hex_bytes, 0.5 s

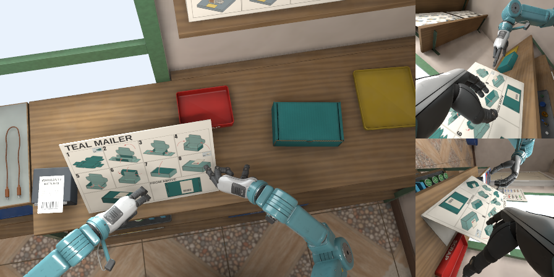R 48 1211 303, -11 67 74, -99 -13 -4, 72, tips 16 -12 123, 15 105 124, 6 43 74. L -196 1207 195, 28 91 32, -60 42 -68, 41, tips 15 -19 124, 21 -75 125, 4 -75 125. Base. Camera 2196, 0 95 31, 100 0 0

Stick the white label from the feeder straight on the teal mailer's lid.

80080080080080080040E800800800800800800800800800800800800800800800913800800800800800800800800800667F567ED
